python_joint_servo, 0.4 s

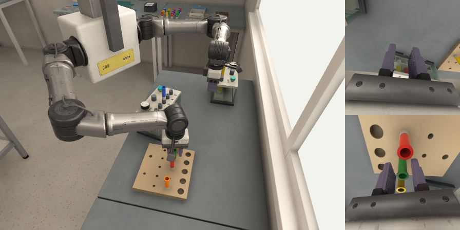R joints 86 28 -95 85 -93 83 -78, 584 -127 80, 0 0 -100, -70 -71 0, 32. L joints 94 43 -88 104 94 -93 -90, 520 197 188, 0 0 -100, 48 -88 0, 26. Torso joints 322. Base. Camera 928 -518 739, -50 55 -67, 74 68 1
right.servo_j([1.505, 0.485, -1.657, 1.481, -1.616, 1.452, -1.360])
right.gripper.move(0.032)
left.servo_j([1.634, 0.747, -1.540, 1.809, 1.635, -1.630, -1.572])
left.gripper.move(0.026)
torso.move(0.322)
base.move(0.000, 0.000, 0.000)

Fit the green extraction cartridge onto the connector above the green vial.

right.servo_j([1.502, 0.485, -1.657, 1.480, -1.618, 1.450, -1.361])
right.gripper.move(0.012)
